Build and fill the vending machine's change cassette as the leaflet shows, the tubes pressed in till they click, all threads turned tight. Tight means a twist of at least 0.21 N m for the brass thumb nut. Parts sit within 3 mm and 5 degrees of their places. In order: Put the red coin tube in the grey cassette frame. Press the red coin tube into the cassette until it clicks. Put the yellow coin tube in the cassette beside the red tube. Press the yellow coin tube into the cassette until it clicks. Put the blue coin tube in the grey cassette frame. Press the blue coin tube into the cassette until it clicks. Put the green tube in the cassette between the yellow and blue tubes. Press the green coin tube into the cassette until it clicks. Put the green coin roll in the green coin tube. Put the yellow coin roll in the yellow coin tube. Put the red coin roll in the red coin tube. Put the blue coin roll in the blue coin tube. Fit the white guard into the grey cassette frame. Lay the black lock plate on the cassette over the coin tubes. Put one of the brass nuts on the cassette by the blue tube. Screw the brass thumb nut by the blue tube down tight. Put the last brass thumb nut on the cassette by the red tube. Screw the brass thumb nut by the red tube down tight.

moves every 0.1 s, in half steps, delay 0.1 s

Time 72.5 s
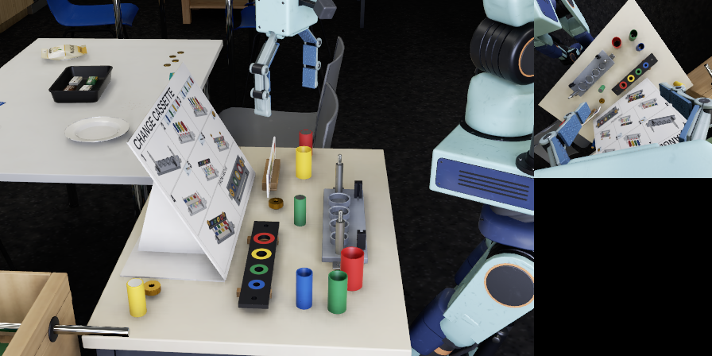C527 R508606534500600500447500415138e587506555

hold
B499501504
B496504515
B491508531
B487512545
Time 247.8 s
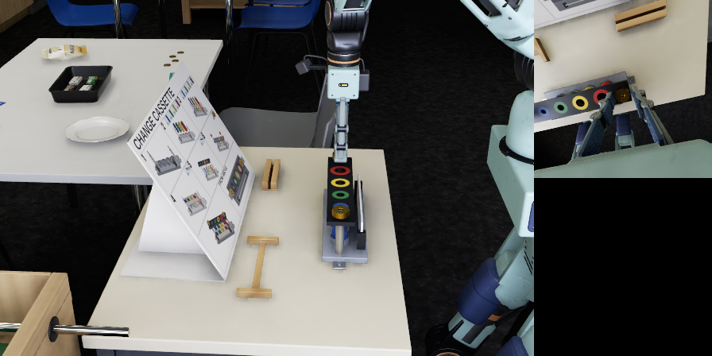C527 R536656594500600499506501600038e553531529

R500500500500442500500
R500500500500416500500e519482522
R500500500500398500500
R500500500502390501500
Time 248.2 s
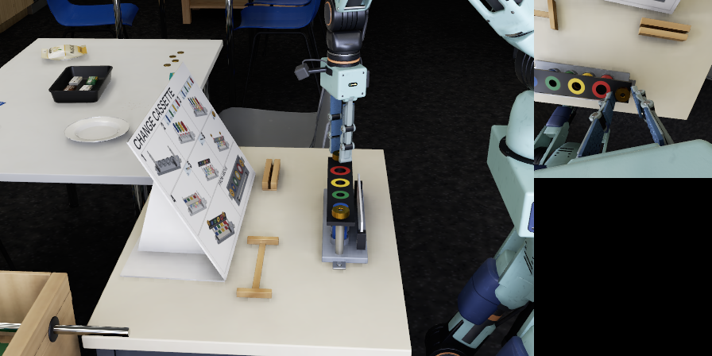C527 R536656594501600499458501591038e556528532

R500500500500390500500
R500500500500388500500
R500500500500390500500
R500500500500390500500
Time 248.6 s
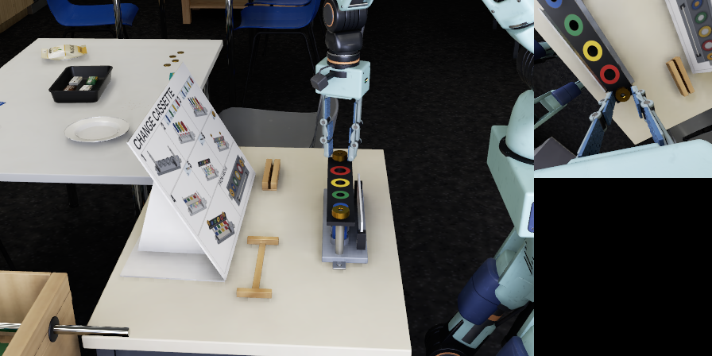C527 R536656594500600500405500530038e562523539

R500500500500390500500e523488528
R500498500499390502500
R500500500500388500500
R500500500500388500500
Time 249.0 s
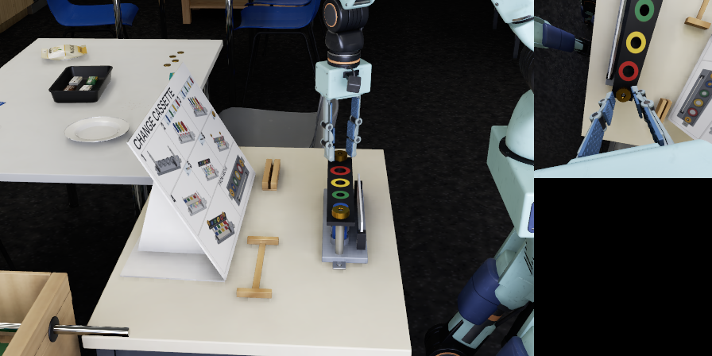C527 R536656594500600500414500450038e567520546

R498500499500388500500
R500498500500390500500
R502500501500388500500
R500500500500388500500
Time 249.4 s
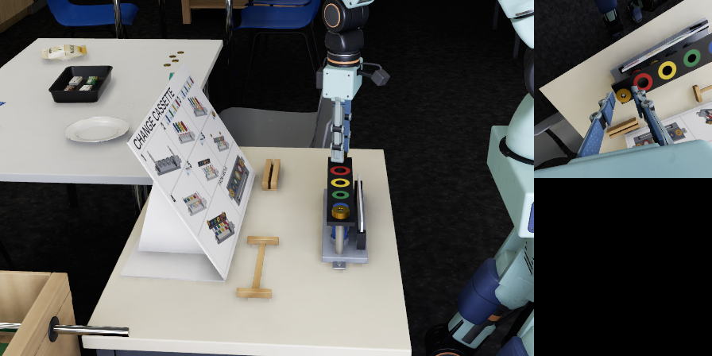C527 R536656594500600500480500402038e572518552

R500500500500388500500e514496522
R500500500500390500500
R500500500500390500500
R500500500500392500500
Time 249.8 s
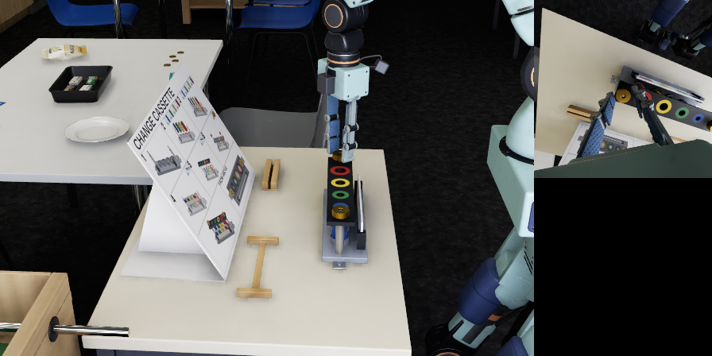C527 R536656594500600500560499420038e576517558

R500500500500388500500
R500500500500390500500
R500500500499388502500
R500500500499390502500
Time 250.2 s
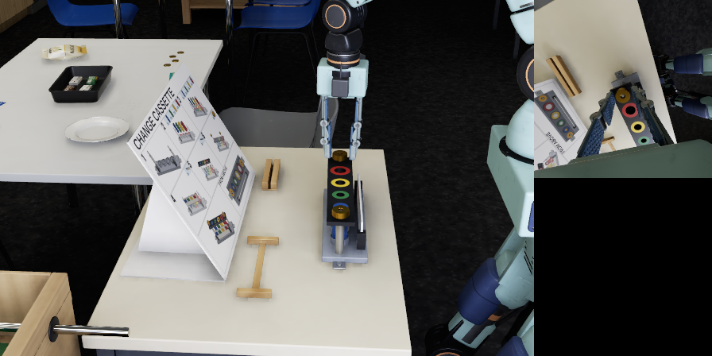C527 R536656594501600500600499490038e580516563

R500500500500392500500
R500500500500408500500
R500500500500426500500e508502510
R500500500500460500500
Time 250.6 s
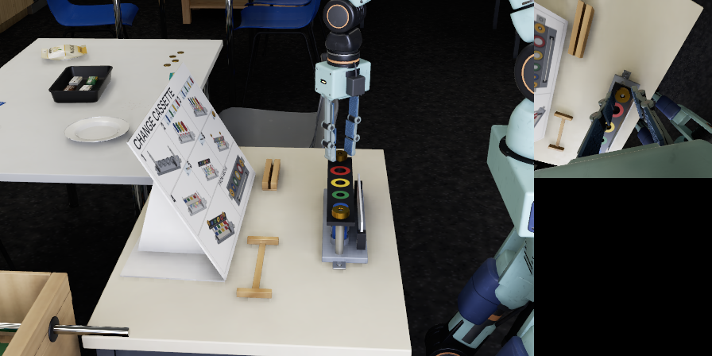C527 R536656594500600499580500560038e584517568

R500500500500486500500
R500500500
hold
R500500500500500500481
R500500500
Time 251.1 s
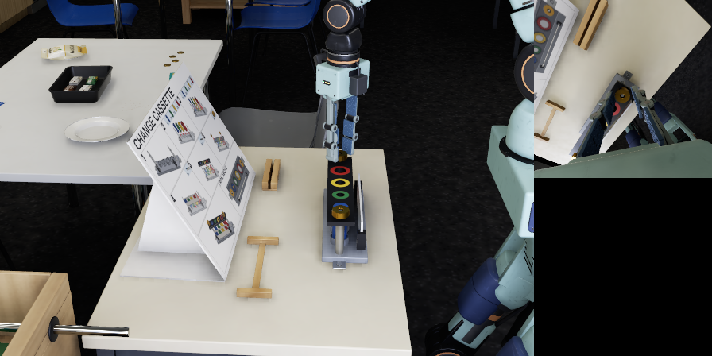C527 R536656594500600499571500570038e584517569

hold
hold
hold
hold
hold
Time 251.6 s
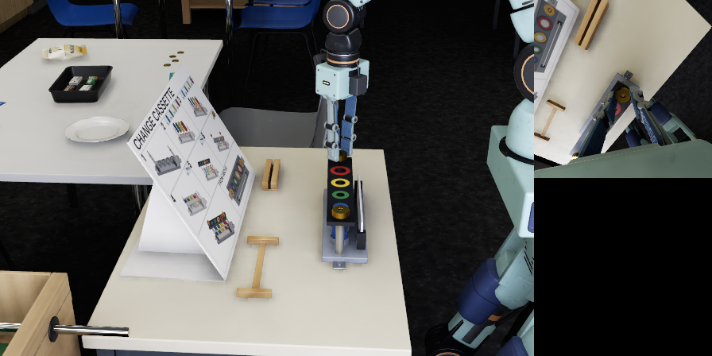C527 R536656594500600499571500570029e584517569

hold
R502500501500506500500
R502500501500528500500
R502500501500556500500
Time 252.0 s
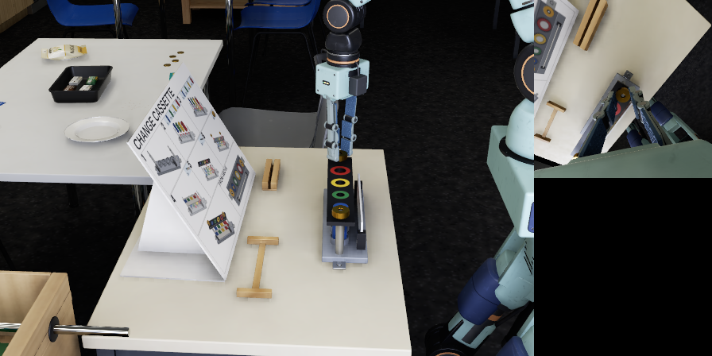C527 R536656594500600499574500567029e584517569

R502500501500582500500
R502500501500600500500
R502500501500608500500
R502500501500606500500
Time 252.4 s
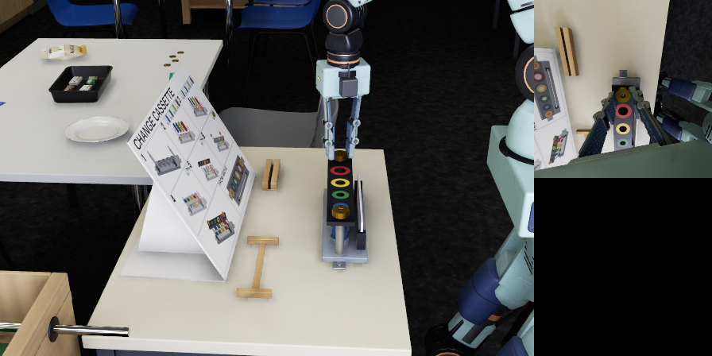C527 R536656594500600499600500509029e582517565

R502500501500606500500
R502500501500608500500
R502500501500608500500
R502500501498608499500
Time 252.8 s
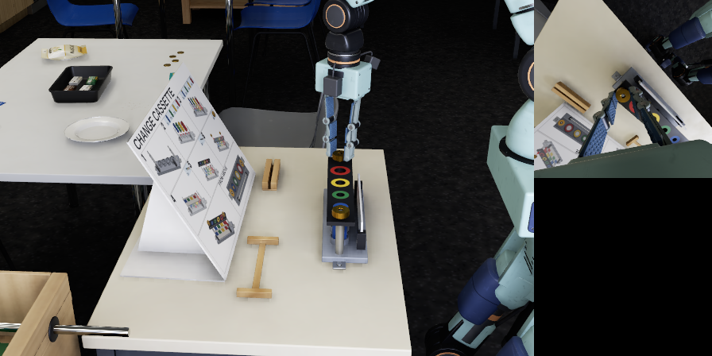C527 R536656594500600500575500434029e578516561

R501500503498606499500e476504471
R499500502499606497500
R499500502499606497500
R501500503500608500500
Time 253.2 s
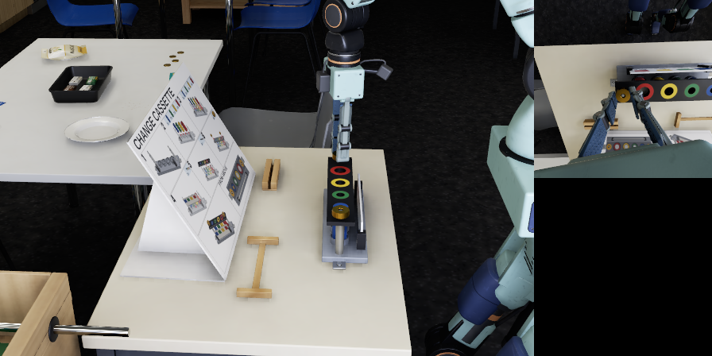C527 R536656594500600499506499400029e574517555

R501500503500608500500
R501500503500606500500
R501500503498608499500
R501500503500608500500
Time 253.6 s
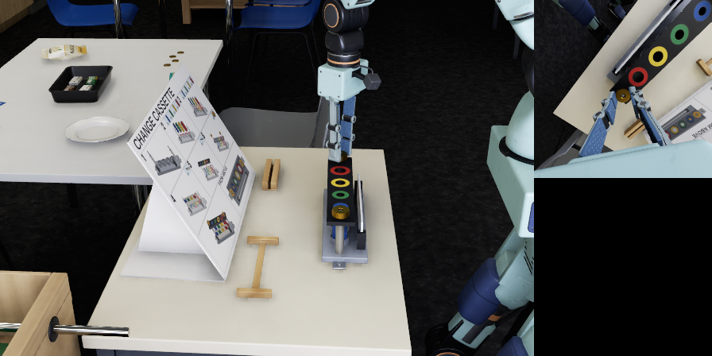C527 R536656594500600500432500427029e570518549

R501500503500608500500
R501500503500606500500
R501500503500606500500
R501498503500608500500
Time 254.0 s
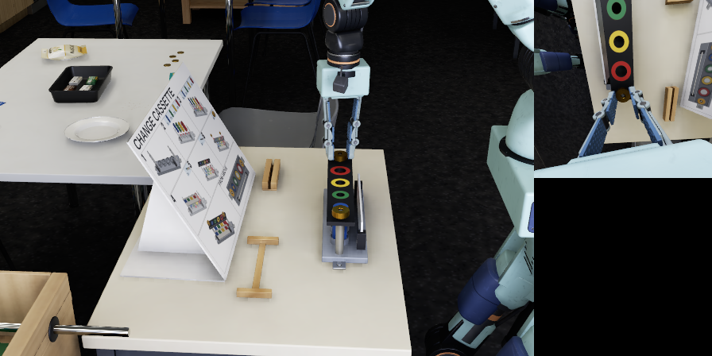C527 R536656594500600499400500498029e565521544

R501498503501608498500e471520463
R501498503501608498500
R501498503501608498500
R501498503501602498500
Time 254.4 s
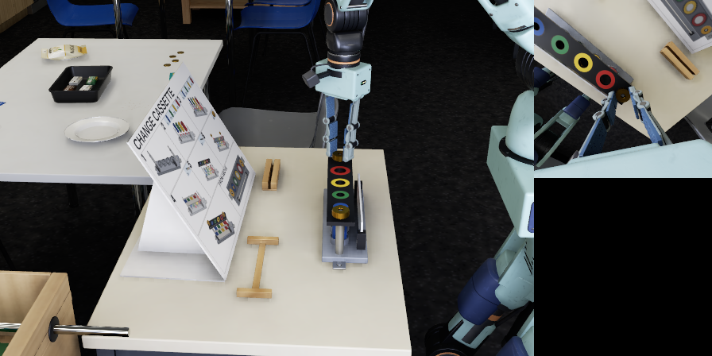C527 R536656594500600499429500571029e560524537

R501498503501590498500
R501498503500574500500
R499498502500556500500e482518481
R499500502500544500500
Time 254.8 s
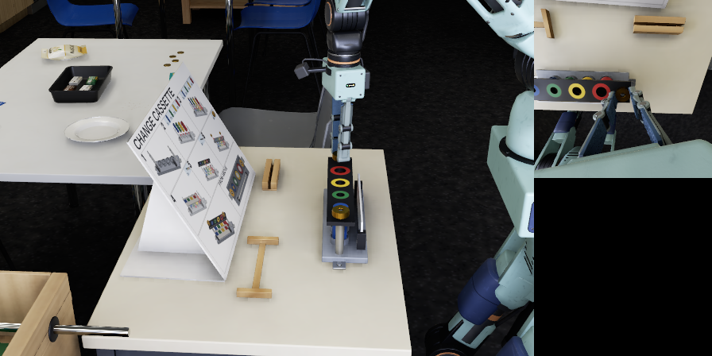C527 R536656594500600499478501598028e555529531

R499500502500536500500
R499500502500528500500
R499500502500518500500
hold
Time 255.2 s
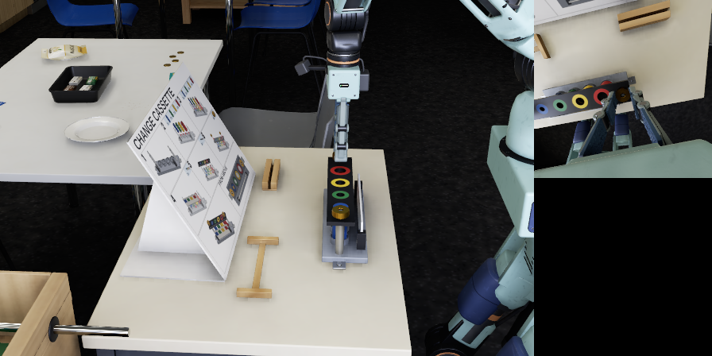C527 R536656594500600499504501600029e553531529

hold
R501500503502502501510
hold
hold
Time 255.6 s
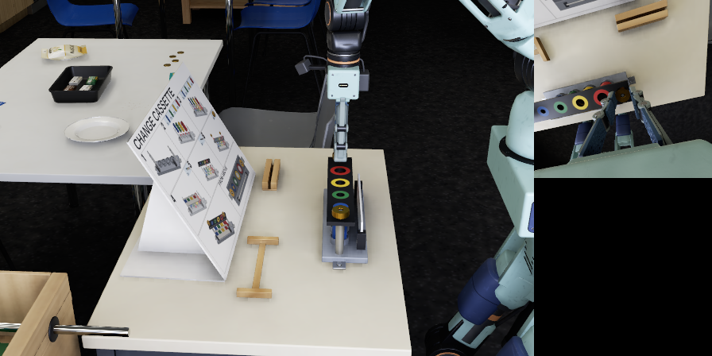C527 R536656595500600500506500600034e553531528

hold
hold
R501500498
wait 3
R500482500
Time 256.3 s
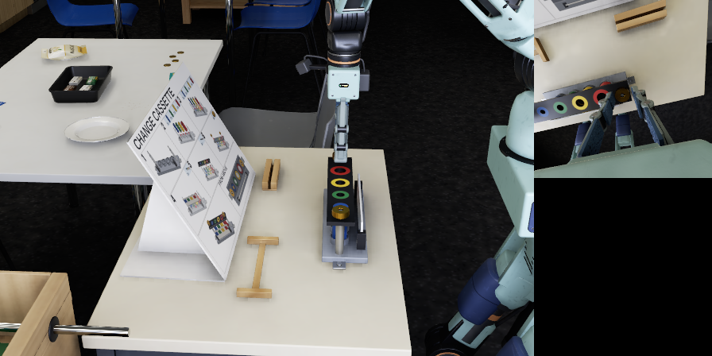C527 R536656594500600500507500600039e553531528

R500460500
R500438500
R500422500
R500418500
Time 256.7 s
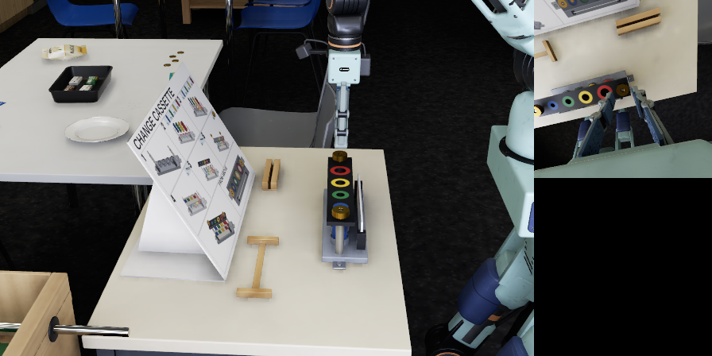C527 R536646594500600500507500600039e557527526

R500420500
R500436500e524484485
R500454500
R500478500
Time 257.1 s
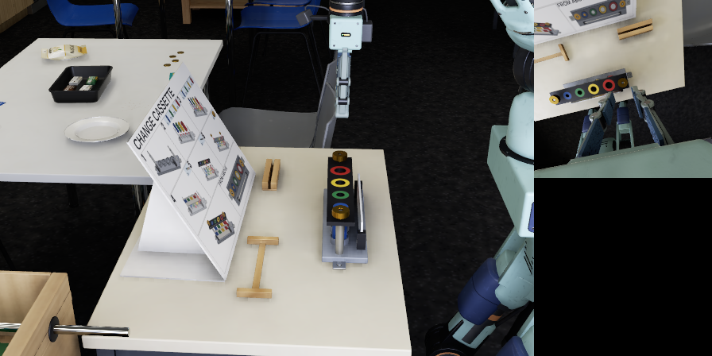C527 R536631594500600500507500600039e565521522

R500494500498500499500
hold
hold
hold
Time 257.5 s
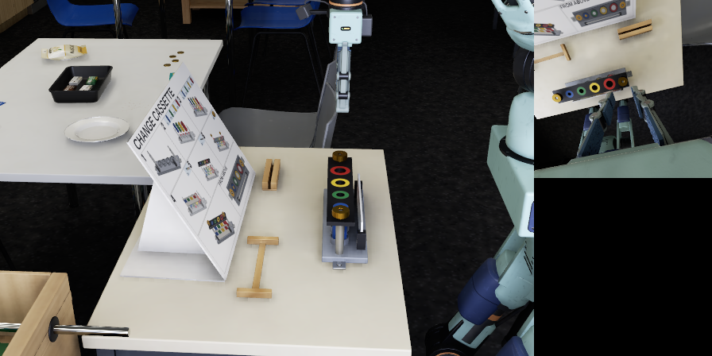C527 R536628594500600499507501600039e566521521

R500500500
hold
hold
hold
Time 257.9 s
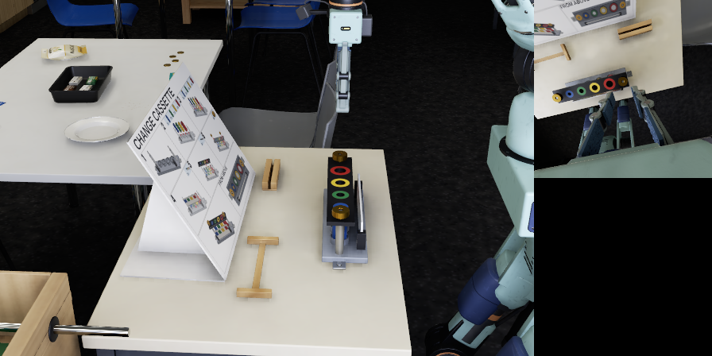C527 R536628594500600499507501600039e566521522

hold
hold
hold
hold
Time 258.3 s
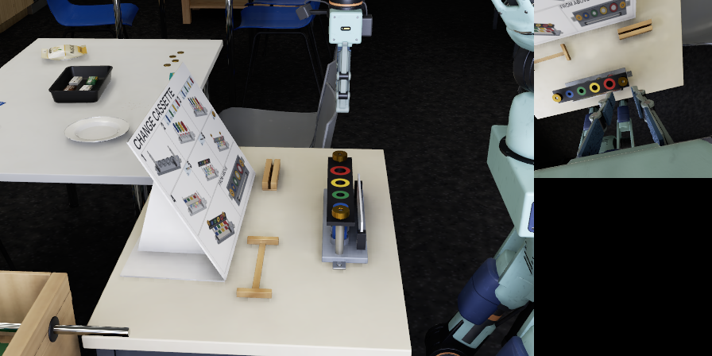C527 R536628594500600499507501600039e566521522

done
